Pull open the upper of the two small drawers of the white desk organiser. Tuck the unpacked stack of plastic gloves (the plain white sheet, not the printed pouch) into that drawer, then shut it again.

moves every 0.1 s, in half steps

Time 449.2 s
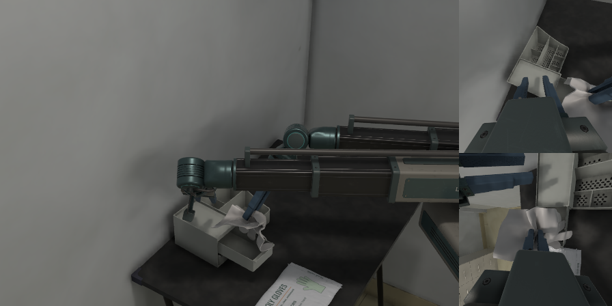C534 R514763566452584475557552564007e569710580 L486760584510579561599500483030e506710545

L502494499
hold
hold
hold
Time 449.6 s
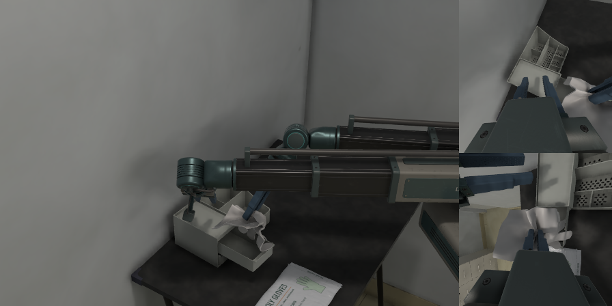C534 R513763566452584475557552564007e569710580 L486760584510579561599500483030e506710545

hold
hold
hold
hold
hold
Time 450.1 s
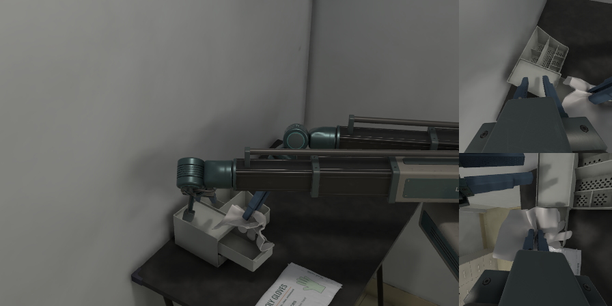C534 R513763566452584475557552564007e569710580 L486760584510579561599500483030e506710545

hold
hold
hold
hold
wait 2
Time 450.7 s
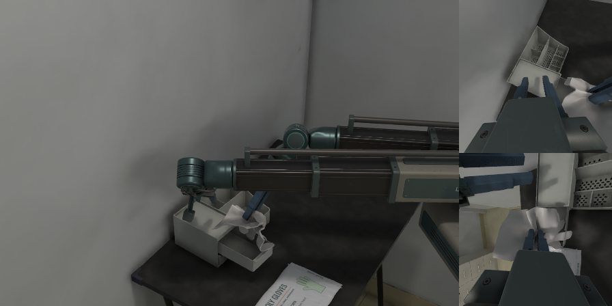C534 R513763566452584475557552564007e569710580 L486760584510579561599500483030e506710545

hold
hold
hold
hold
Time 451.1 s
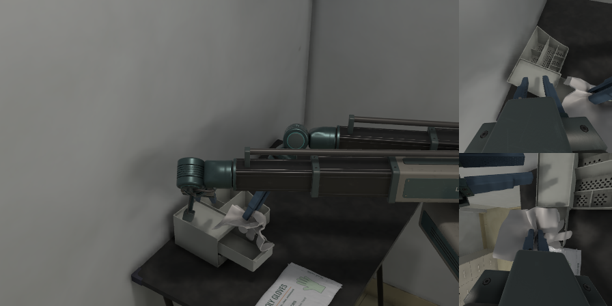C534 R513763566452584475557552564007e569710580 L486760584510579561599500483030e506710545

hold
hold
hold
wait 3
R500490500498500504500 L499494503500500500470
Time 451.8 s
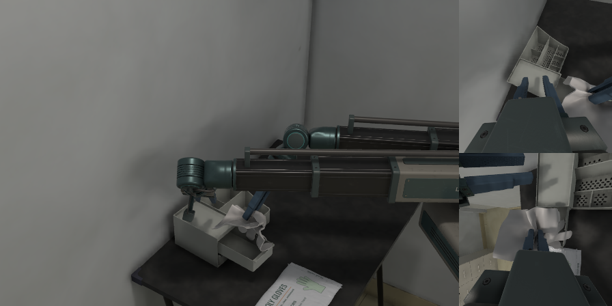C534 R513763566452584475557552564007e569710580 L486760584510579561599500483030e506710545

R499482498491502508500 L494494506
R496470498482504513500 L488496511
R495460499477504516500 L485496513
R496454500473504518500 L488494511
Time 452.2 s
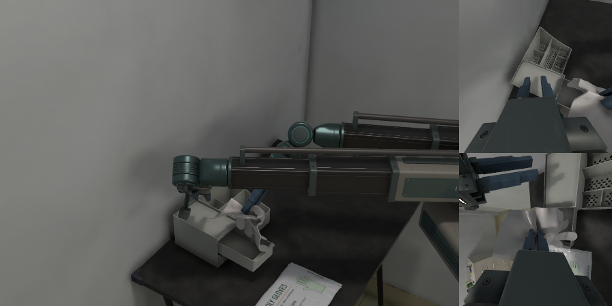C534 R512757566443575465552565555007e572710584 L483760586510579561599500483015e503710546

R498452504472504516500 L492494507
R500462504476502511500
R499472503485502506500
R500484500493502504500
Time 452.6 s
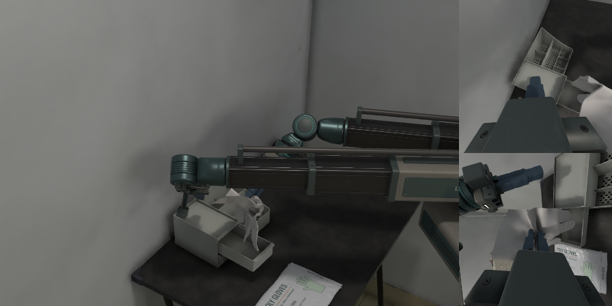C534 R511751566438565456549576543007e576710590 L482760587510579561599500483000e502710547

hold
hold
hold
hold
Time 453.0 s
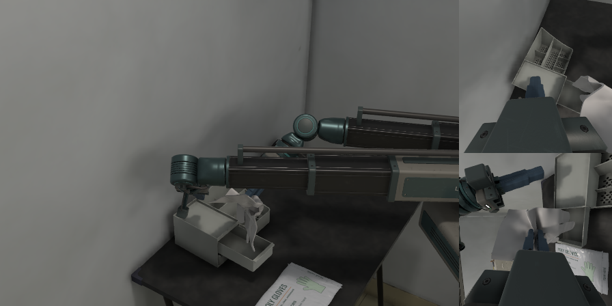C534 R511751566437564456548576543007e576710590 L482760587510579561599500483000e502710547

hold
R504494500
hold
hold
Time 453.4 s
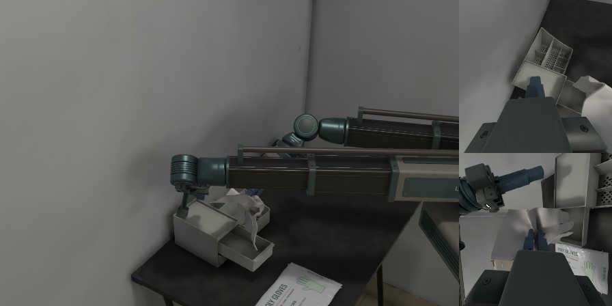C534 R512751566437564456548576543007e576710590 L482760587510579561599500483000e502710547

hold
hold
hold
hold
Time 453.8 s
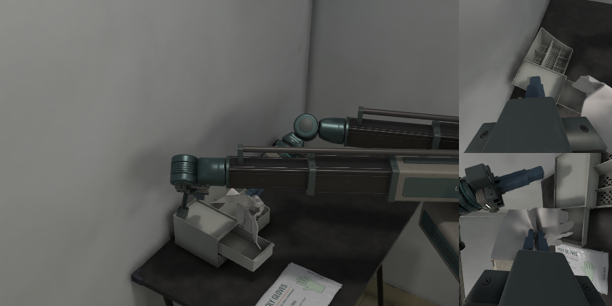C534 R512751566437564456548576543007e576710590 L482760587510579561599500483000e502710547

hold
hold
hold
hold
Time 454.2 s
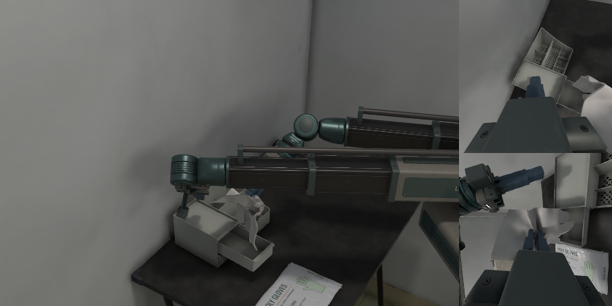C534 R512751566437564456548576543007e576710590 L482760587510579561599500483000e502710547

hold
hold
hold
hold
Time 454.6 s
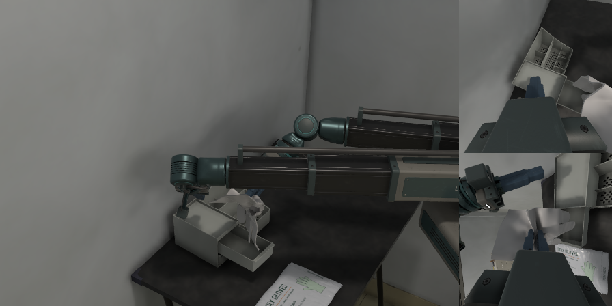C534 R512751566437564456548576543007e576710590 L482760587510579561599500483000e502710547

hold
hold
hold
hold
